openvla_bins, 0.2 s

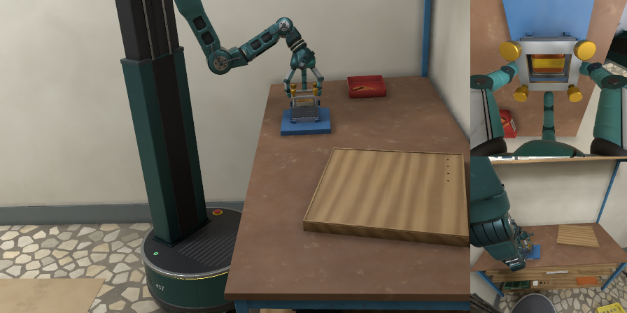R 259 -248 2023, 11 90 43, -79 -19 59, 79, tips 0 -61 152, 53 30 152, -19 11 147. Base. Camera 774, -10 -90 -42

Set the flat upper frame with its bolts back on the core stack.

129 131 129 131 128 128 108 128 128 128 128 128 127 128 128 128 128 128 128
